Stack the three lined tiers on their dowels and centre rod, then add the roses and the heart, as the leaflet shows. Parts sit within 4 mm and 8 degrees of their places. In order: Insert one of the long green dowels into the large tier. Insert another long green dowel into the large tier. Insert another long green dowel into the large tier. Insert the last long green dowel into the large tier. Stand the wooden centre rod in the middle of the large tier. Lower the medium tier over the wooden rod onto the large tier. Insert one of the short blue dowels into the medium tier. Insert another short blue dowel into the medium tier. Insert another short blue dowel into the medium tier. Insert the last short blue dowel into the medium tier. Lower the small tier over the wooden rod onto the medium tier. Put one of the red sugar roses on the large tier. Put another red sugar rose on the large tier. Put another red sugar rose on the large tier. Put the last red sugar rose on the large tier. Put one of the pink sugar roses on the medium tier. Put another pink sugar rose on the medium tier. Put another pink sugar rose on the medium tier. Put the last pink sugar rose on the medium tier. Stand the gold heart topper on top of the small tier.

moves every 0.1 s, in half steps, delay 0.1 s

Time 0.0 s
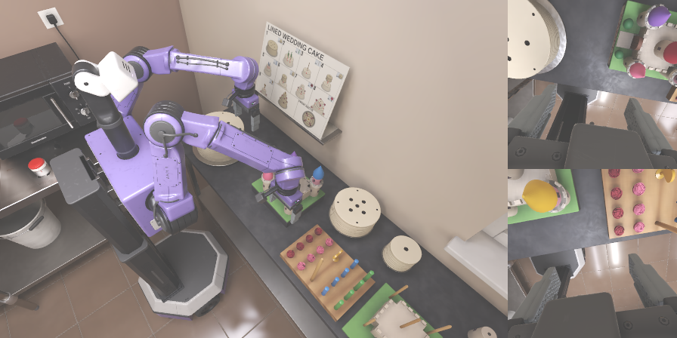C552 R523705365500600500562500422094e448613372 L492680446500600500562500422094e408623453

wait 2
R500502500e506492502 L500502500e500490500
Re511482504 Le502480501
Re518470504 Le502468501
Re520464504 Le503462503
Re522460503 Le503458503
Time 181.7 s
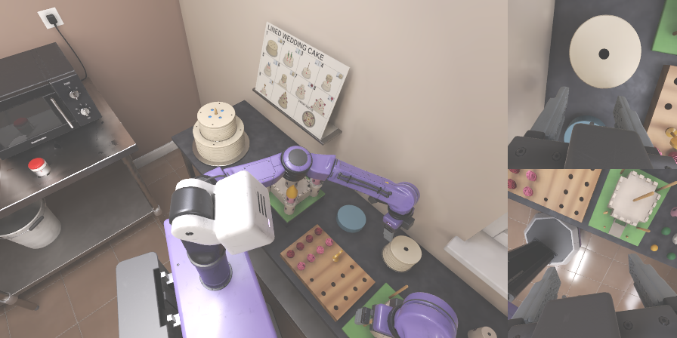C552 R572683276504599513595501468094e560662193 L623732357523597492422514438062e530666384

hold
hold
hold
hold
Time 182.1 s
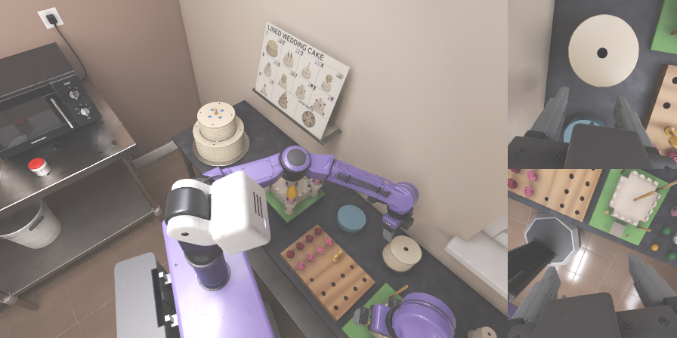C552 R571683276504599513595500468094e560662193 L623732357524597492422514438062e530666384

R509504511501496498500
R524512524501490498490
R550534548502482494500
R574554564501474492489e543544556
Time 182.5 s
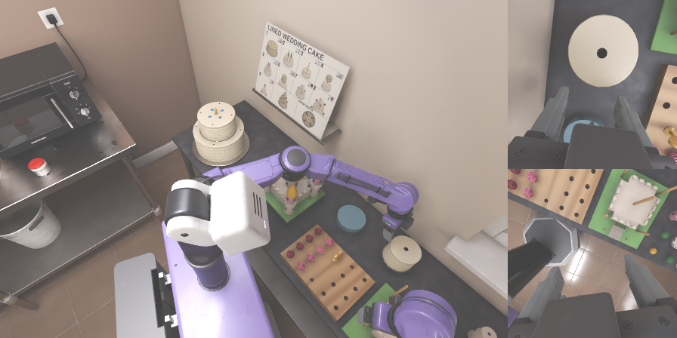C552 R574684279504599513596500471084e561662194 L623731357524597492422514438062e530666384

R593572578503470490500e545564569
R600582582503468490489e543572577
R603584586502472492500e537574581
R605582586502476492500e531574592
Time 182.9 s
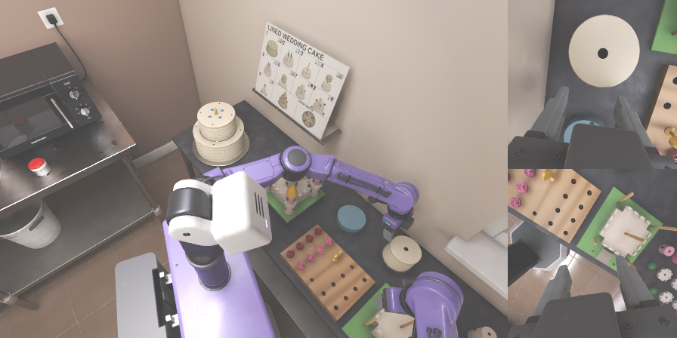C552 R589696292506599515599496488062e568671205 L623732357524597492422514438062e530666384

R607580587502480492500
R608578587504480493500
R610578588504480493500e511554602
R611578586505478491500e507548609
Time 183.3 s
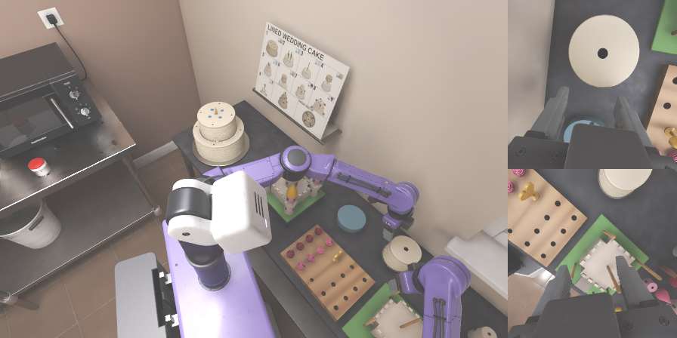C552 R607709306506598517600493501062e573682221 L623732357524597492422514438062e530666384

R610580584505476491500e501540614
R606582582505476491500e498518611
R601584579505476491500e496496610
R593584570505480491500e492484611
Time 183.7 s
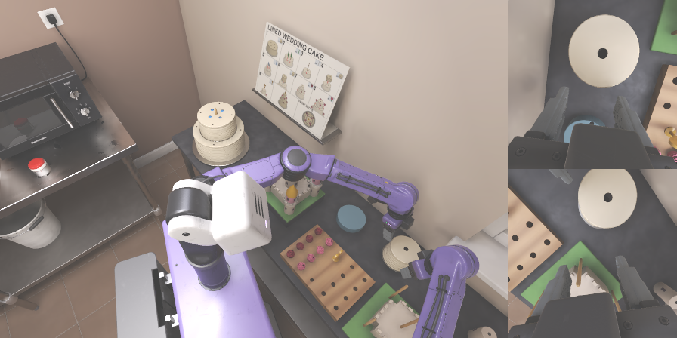C552 R625723321506598521598491514062e574688241 L623732357524597492422514438062e530666384

R568574549505484491500e489490587
R541558528
R518534510
hold
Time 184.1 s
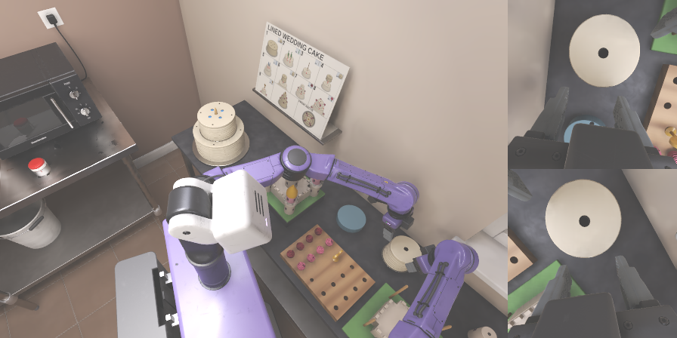C552 R636736329507597523596487523062e572686257 L623732357524597492422514438062e530666384

R502502501501500498500
hold
hold
R499512502 L500512500
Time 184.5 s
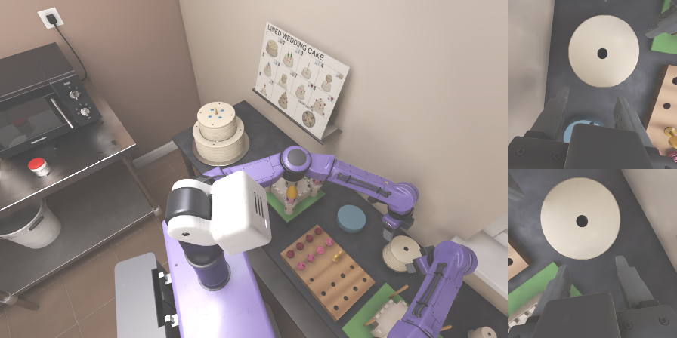C552 R636737329508597523596486523062e572686258 L623732357524597492422514438062e530666384

R499528502 L500526500
R497548503 L498546499
R498558506 L500560500
R497554510 L500566500
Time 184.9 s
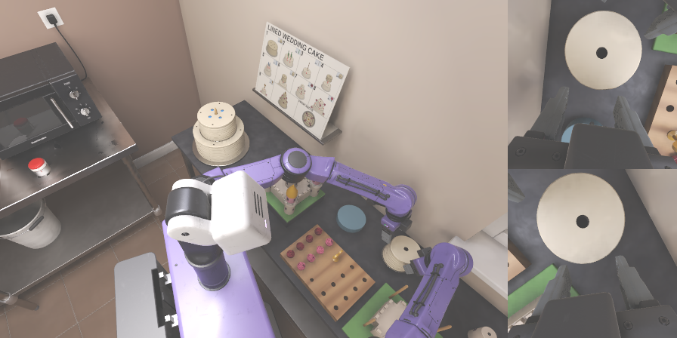C552 R636742330508597523596486523062e571687258 L623737357524597492422514438062e530668383

R497544510 L501564498
R498524508 L504552493
R498510506 L506538489
R498502506 L508522488
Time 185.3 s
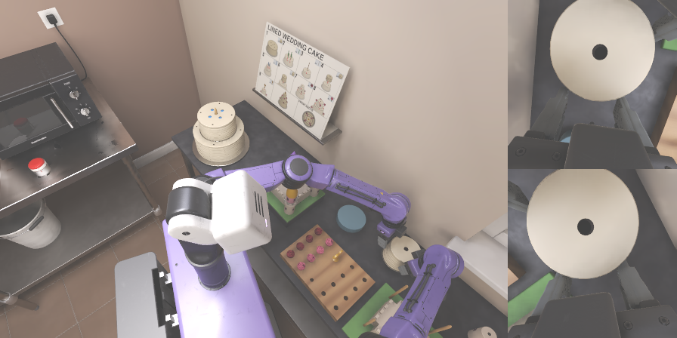C552 R636749331508597523596486523062e570689261 L623747356524597492422514438062e531673381

R496500511 L508510488
R495500515 L508504488
R491500520 L507502483
hold
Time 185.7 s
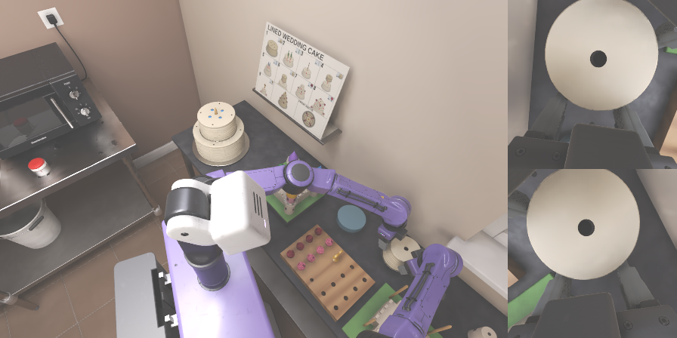C552 R636749331509597522596486522062e570689262 L624749356524597493423514438063e532675377

L506502483
hold
hold
hold
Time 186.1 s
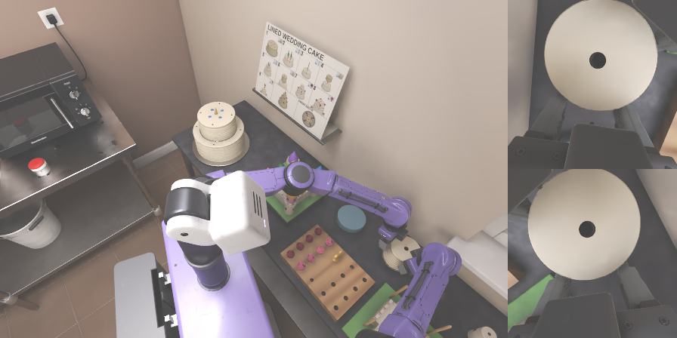C552 R636749332510597521597486522063e570689263 L624749355523597494423515438063e532675376

R491498522506496502500 L507500479494504498500
R490498526508496502500e493510508 L508498475
R489496528e493508508 L509498473
R487494527 L507496473
R487488527 L505490472493504496500
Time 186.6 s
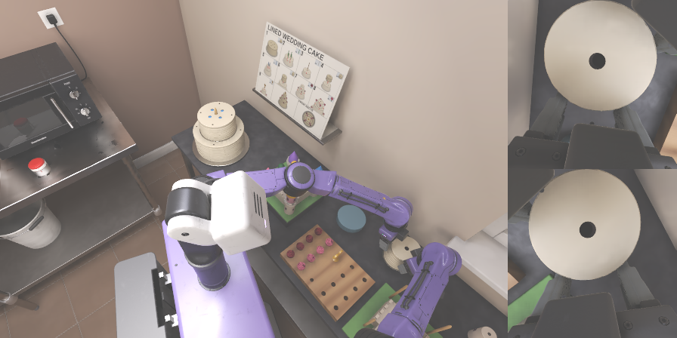C552 R636749332510597522597486521063e569689263 L625749355523597494423515438063e532675375

R486482525 L504484474
R486470525508494501500 L504472474
R484462524 L502464473
R484460524 L502462473e500492506
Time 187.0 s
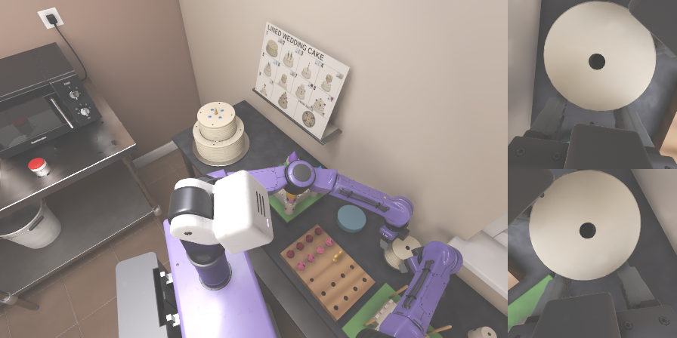C552 R636747332510597521597485521063e569689263 L625747355524597494424515437063e532674376

R484468524 L502468473
R486478525 L504478474
hold
hold
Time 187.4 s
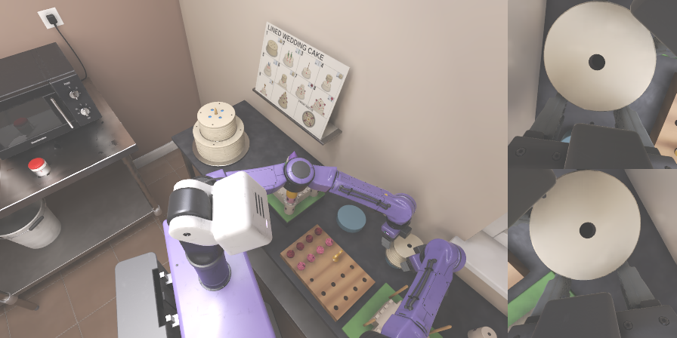C552 R636743332510597521597485521063e570688261 L625743355524597495424515437063e532672378

hold
R484480524 L502480475
R481468526 L500466475
R479442525 L497442476
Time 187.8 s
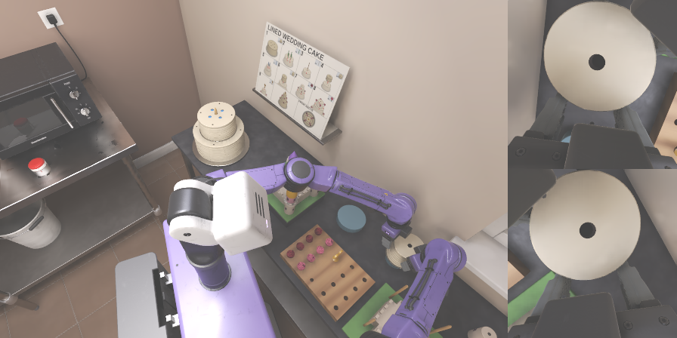C552 R636742332510597522597485521063e570688261 L625742355524597495424515437063e532672378

R475420526 L495418477494506498500
R475394526e508472494 L492396479
R473382525510492503500e509466499 L490382478
R471376524e508462501 L488374477e487446521
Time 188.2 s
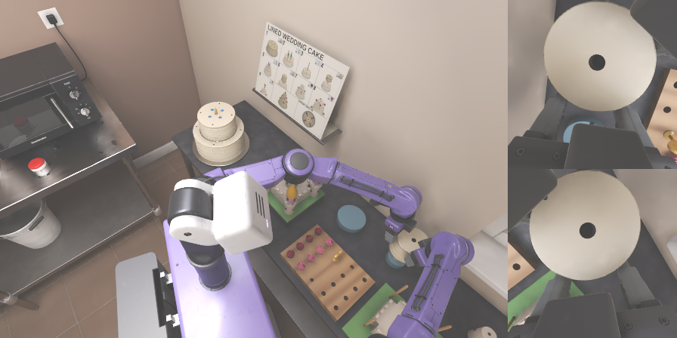C552 R635730333510597522597485521063e572684259 L624730356523597495424515437063e531666381

R471374524e508454502 L488372479e489448515
R471374524e506450508 L488372479e488448511
R471372524e505440510 L490374480e491450503
R472374522e503432509 L488374479494508498500
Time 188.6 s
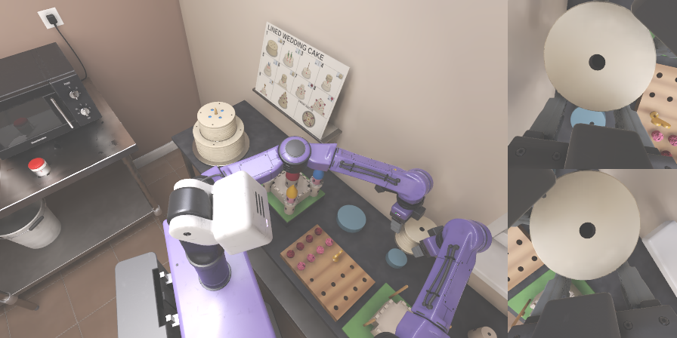C552 R633710333510597522597485521063e573677259 L622710356523597495424515437064e529656384

R472374522 L488374479
R472382521 L490382478
R472392521508492502500 L490394478
R475416519 L492418479
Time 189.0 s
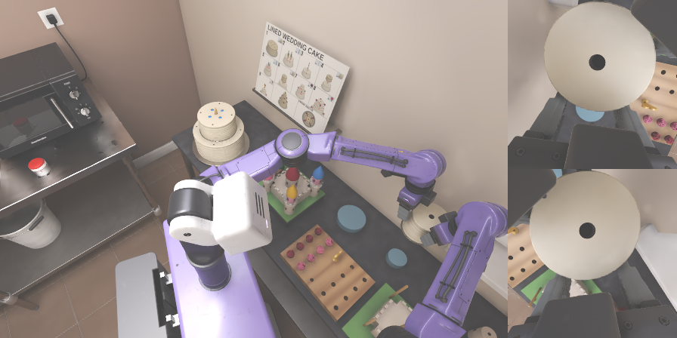C552 R631690334510597523597485520063e574665260 L620690357523597495424515437063e527648383

R479440520 L495442477
R481466521 L498466479
hold
hold
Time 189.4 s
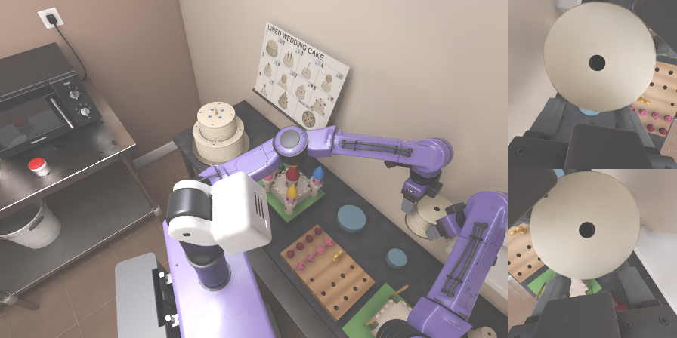C552 R629681334510597523597485520063e573658262 L618681357523597495424515437063e526643381

hold
L501492477495506496500
hold
hold
L501494477
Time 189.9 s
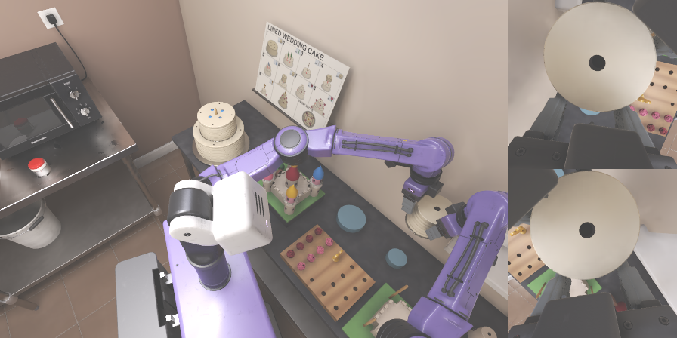C552 R629681334510597523597485520063e572658262 L619681357523597496424515437063e526643381

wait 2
B498500501
B497500503
B496500505
B495500506
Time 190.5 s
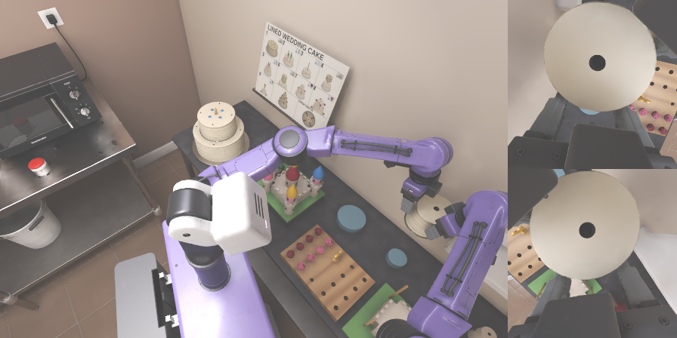C552 R629681334510597523597485521063e572658262 L618681357523597496424515437063e525643381

B494500506
B493500507
B493500508
B492500509
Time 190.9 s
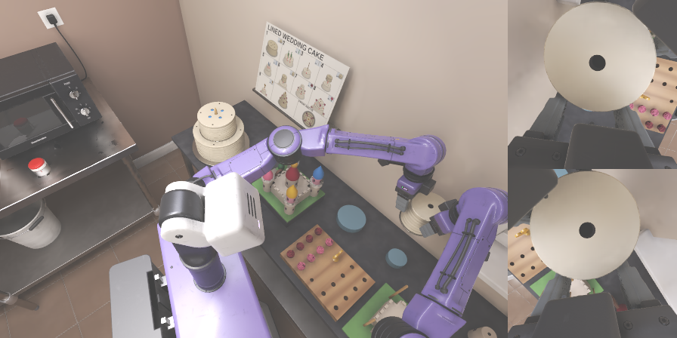C552 R626681336509597523596485523063e570658263 L614681359523597496425515435063e522643381

B491500509
L501494477 B490500510
B489500511
B489500512
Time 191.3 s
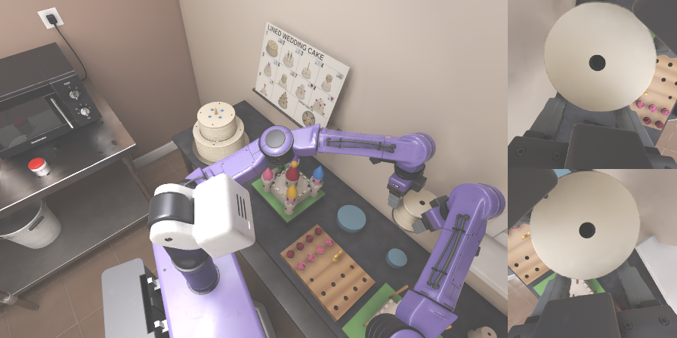C552 R621681339509597523596485525063e568658265 L609681362523597497427515433063e516643381

B488500512
B489500512
B488500512
B489500512
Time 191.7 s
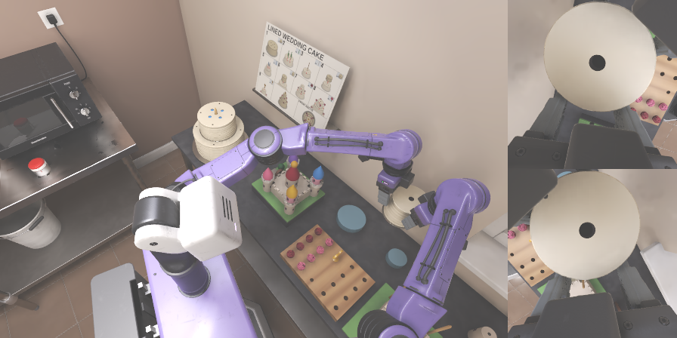C552 R615681343508597524595485528063e564658266 L602681365523597498429515431063e509643381

B488500511
B489500511
B489500511
B490500511
